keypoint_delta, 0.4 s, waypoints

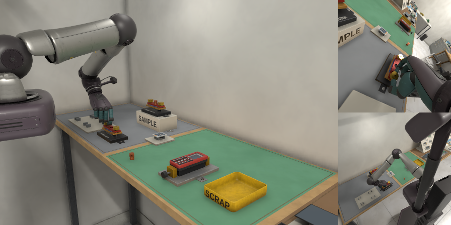R -264 337 1100, 0 100 0, 59 0 -81, 11, tips 17 28 107, 18 64 108, 7 45 63, -10 43 56, -22 41 51. Base. Camera 379, 0 25 97, 100 1 0

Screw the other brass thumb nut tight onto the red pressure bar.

R499501503524500494476500506t501508496i501492497m500500500r500500500l501499501 B500500500
